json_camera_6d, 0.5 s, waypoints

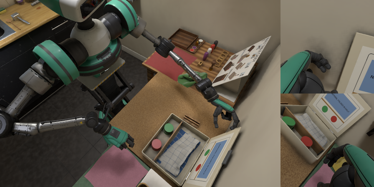R -75 244 774, 17 61 77, 89 24 -38, 44, tips 15 17 125, 23 76 126, 7 76 126, -10 40 66, -22 39 60. L 406 158 735, -4 100 6, -94 -6 33, 50, tips 15 -14 124, 24 -79 125, 7 -79 125, -10 -40 66, -21 -39 60. Base. Camera 926, -7 -54 -84
{"right": {"position": [-0.075, 0.244, 0.774], "rotation": [0.416, -0.756, 0.505, 0.894, 0.237, -0.381], "gripper": 0.044, "thumb": [0.015, 0.017, 0.125], "index": [0.023, 0.076, 0.126], "middle": [0.007, 0.076, 0.126], "ring": [-0.010, 0.040, 0.066], "little": [-0.022, 0.039, 0.060]}, "left": {"position": [0.406, 0.158, 0.735], "rotation": [-0.334, 0.046, -0.941, -0.942, -0.058, 0.331], "gripper": 0.050, "thumb": [0.015, -0.014, 0.124], "index": [0.024, -0.079, 0.125], "middle": [0.007, -0.079, 0.125], "ring": [-0.010, -0.040, 0.066], "little": [-0.021, -0.039, 0.060]}, "base": [0.000, 0.000, 0.000]}

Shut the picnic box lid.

{"right": {"position": [-0.075, 0.243, 0.774], "rotation": [0.416, -0.756, 0.505, 0.894, 0.238, -0.380], "gripper": 0.044, "thumb": [0.015, 0.017, 0.125], "index": [0.023, 0.076, 0.126], "middle": [0.007, 0.076, 0.126], "ring": [-0.010, 0.040, 0.065], "little": [-0.022, 0.039, 0.060]}, "left": {"position": [0.409, 0.160, 0.730], "rotation": [-0.312, 0.019, -0.950, -0.949, -0.042, 0.311], "gripper": 0.050, "thumb": [0.015, -0.014, 0.124], "index": [0.024, -0.079, 0.125], "middle": [0.007, -0.079, 0.125], "ring": [-0.010, -0.040, 0.066], "little": [-0.021, -0.039, 0.060]}, "base": [0.000, 0.000, 0.000]}
